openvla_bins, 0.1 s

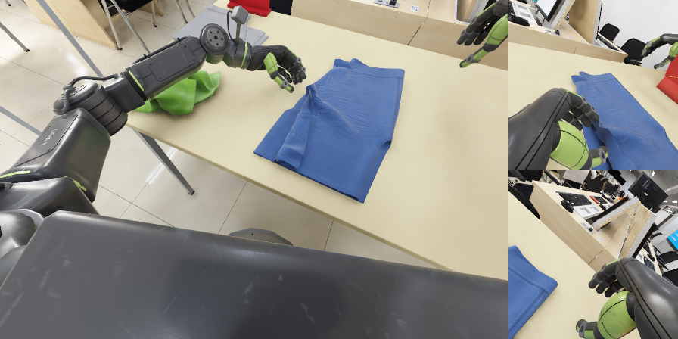R 484 -272 447, 4 25 97, 24 -94 24, 49, tips 15 15 124, 21 79 125, 3 79 125, -13 80 122, -28 82 109. L 109 -234 520, 69 69 20, -61 71 -34, 38, tips 14 -20 124, 21 -73 125, 4 -73 125, -13 -74 122, -28 -76 109. Base. Head 9 63. Camera 428, 0 -45 -89

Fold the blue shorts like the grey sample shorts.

128 128 128 128 128 128 132 128 128 128 128 128 128 128 128 128 128 128 128 128 128 128 123 127 123 136 120 132 104 128 128 128 128 128 128 128 128 128 128 128 128 128 128 128 128 128 128 128 128
